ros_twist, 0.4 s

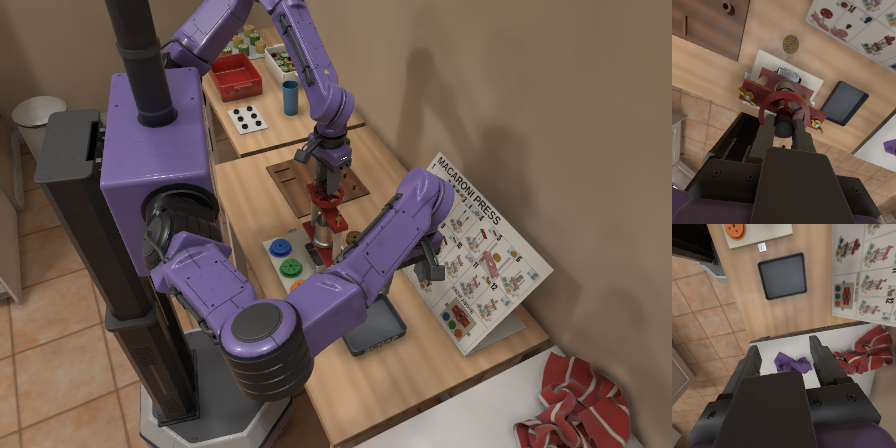R 439 -300 1108, -1 0 -100, 98 21 -1, 70. L 374 14 1073, -1 0 -100, 43 -90 -1, 27. Base. Camera 159 -769 1825, 20 64 -74, 97 -24 5

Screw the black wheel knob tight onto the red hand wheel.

right_twist: {linear: {x: 0.000, y: 0.000, z: 0.000}, angular: {x: 0.00, y: 0.00, z: 0.00}}
right_gripper: {position: 0.070}
left_twist: {linear: {x: 0.000, y: 0.000, z: 0.000}, angular: {x: 0.00, y: -0.01, z: -2.16}}
left_gripper: {position: 0.018}
cmd_vel: {linear: {x: 0.000, y: 0.000}, angular: {z: 0.000}}
